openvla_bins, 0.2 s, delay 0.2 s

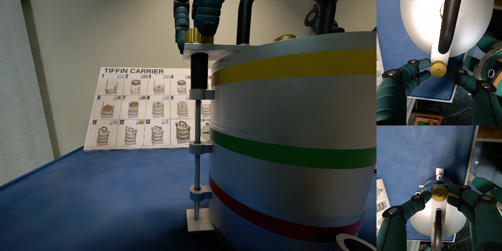R 181 -93 142, -1 98 19, 17 19 -97, 26, tips 0 -22 145, 12 22 146, -12 21 146. L 11 -91 127, 0 98 20, 17 19 -97, 28, tips 0 23 146, 12 -22 146, -12 -22 147. Base. Head 16 11. Camera 152, 0 -98 -18

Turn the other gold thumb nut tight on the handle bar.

128 128 128 128 50 114 40 128 125 128 128 127 129 128 128 128 128 128 129 128 51 112 37 128 128 127 128 127 128 128 127 127 128 128 128 128 128
